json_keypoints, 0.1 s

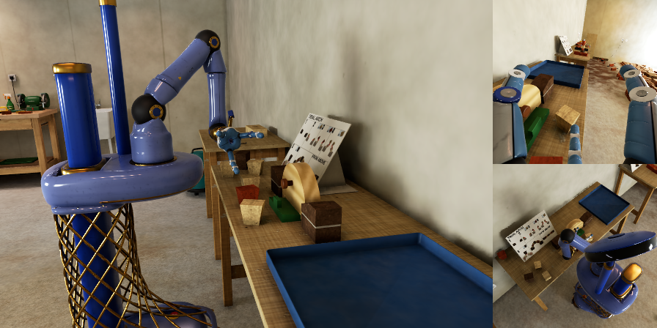R 345 -107 224, 18 -98 -7, -91 -14 -39, 142, tips 0 -82 147, 71 41 147, -71 41 147. Base. Camera 190 -1244 453, 15 96 -24, 99 -16 -3
{"arm": {"points": [323.2, 10.6, 232.4, 419.1, -95.4, 255.7, 271.7, -118.7, 192.5], "thumb": [0.0, -81.8, 146.7], "index": [70.7, 40.7, 146.7], "middle": [-70.7, 40.7, 146.7]}, "base": [0.0, 0.0, 0.000]}

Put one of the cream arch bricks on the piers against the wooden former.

{"arm": {"points": [322.7, 10.2, 232.6, 418.6, -95.7, 256.0, 271.2, -119.0, 192.6]}, "base": [21.6, -4.7, 0.015]}
